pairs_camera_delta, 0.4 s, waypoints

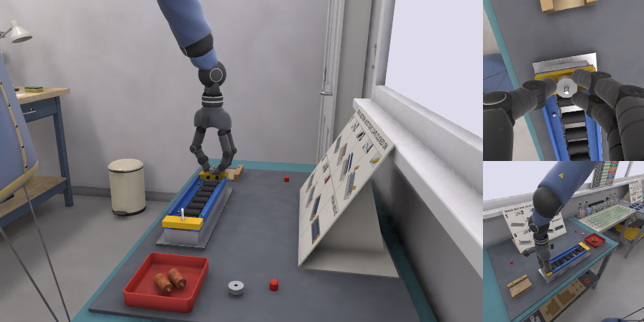R -84 14 1119, -2 95 30, 93 13 -35, 18, tips 0 -20 177, 15 20 178, -15 21 179. Base. Camera 442, 1 -95 -30

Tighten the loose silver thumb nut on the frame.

position x=+2 y=-1 z=+1 rotation rx=-0.6 ry=+44.6 rz=+14.0 grip=-17 thumb thumb_x=+0 thumb_y=+11 thumb_z=-4 index index_x=+0 index_y=-9 index_z=-3 middle middle_x=+0 middle_y=-9 middle_z=-3 | base forward=+0 left=+0 turn_left=+0.0
